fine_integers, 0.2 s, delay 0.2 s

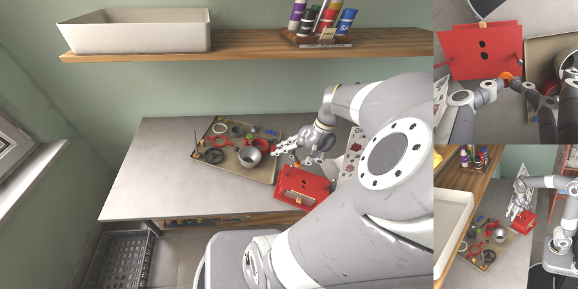R 392 -205 995, 2 0 -100, 57 82 1, 8, tips 0 -15 175, 30 106 171, 0 17 178, -30 102 174. Base. Camera 20 153 1504, 68 -3 -73, -4 -100 0
39168,-20487,99463,9416,29779,126,840,0,-1499,17540,3034,10634,17141,0,1671,17760,-3034,10162,17419,0,0,0

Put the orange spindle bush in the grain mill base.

33751,-22530,97236,9598,29898,54,0,0,-506,17088,3034,10784,17070,0,-24,17017,-3034,10759,16985,3,0,-1
